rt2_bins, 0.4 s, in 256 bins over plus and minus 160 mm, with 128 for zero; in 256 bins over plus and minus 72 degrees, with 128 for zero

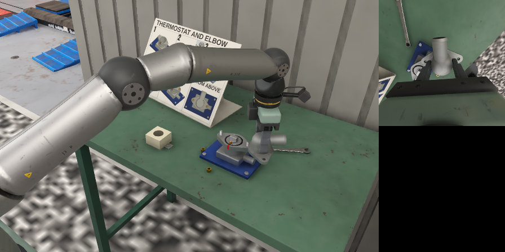R 674 -282 137, 0 0 -100, -79 -61 0, 51. Base. Camera -43 -569 704, 66 49 -57, 59 -81 0

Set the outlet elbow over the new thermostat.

0 143 167 139 128 128 183 160 128 128 128
